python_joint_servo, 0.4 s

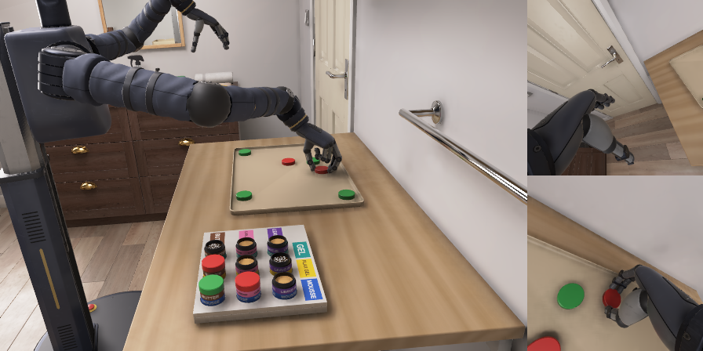R joints 76 36 -90 78 -137 73 -95, 672 -247 20, 0 0 -100, 85 -53 0, 31, tips 15 25 124, 25 71 125, 5 71 124, -10 40 61, -21 40 55. L joints 91 61 -56 117 75 -98 50, 495 269 320, 0 0 -100, -100 0 0, 96, tips 15 12 123, 21 -106 124, 4 -106 125, -13 -107 122, -28 -104 102. Torso joints 680. Base. Camera 183 -1261 467, 28 88 -38, 95 -32 -6
right.servo_j([1.329, 0.622, -1.575, 1.369, -2.392, 1.275, -1.663])
right.gripper.move(0.031)
right.move_thumb(0.015, 0.025, 0.124)
right.move_index(0.025, 0.071, 0.125)
right.move_middle(0.005, 0.071, 0.124)
right.move_ring(-0.010, 0.040, 0.061)
right.move_little(-0.021, 0.040, 0.055)
left.servo_j([1.582, 1.065, -0.979, 2.040, 1.317, -1.718, 0.867])
left.gripper.move(0.096)
left.move_thumb(0.015, 0.012, 0.123)
left.move_index(0.021, -0.106, 0.124)
left.move_middle(0.004, -0.106, 0.125)
left.move_ring(-0.013, -0.107, 0.122)
left.move_little(-0.028, -0.104, 0.102)
torso.move(0.680)
base.move(0.000, 0.000, 0.000)

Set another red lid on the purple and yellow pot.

right.servo_j([1.407, 0.706, -1.541, 1.484, -2.336, 1.398, -1.654])
right.gripper.move(0.017)
right.move_thumb(0.017, 0.047, 0.117)
right.move_index(0.022, 0.060, 0.122)
right.move_middle(0.006, 0.061, 0.122)
right.move_ring(-0.010, 0.040, 0.058)
right.move_little(-0.021, 0.040, 0.053)
left.servo_j([1.583, 1.063, -0.979, 2.040, 1.317, -1.719, 0.868])
